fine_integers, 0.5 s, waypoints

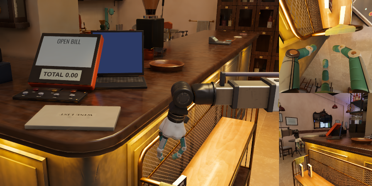R 627 -216 1043, 12 -18 -97, -8 98 -20, 49, tips 0 -36 147, 27 15 147, -27 15 147. Camera 1011 696 1583, -28 -91 -30, -96 29 0
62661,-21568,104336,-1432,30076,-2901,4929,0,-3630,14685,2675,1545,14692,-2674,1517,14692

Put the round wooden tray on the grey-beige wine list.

62701,-21554,112042,-1431,30140,-2768,4106,0,-2859,14628,2484,1488,14641,-2484,1461,14641
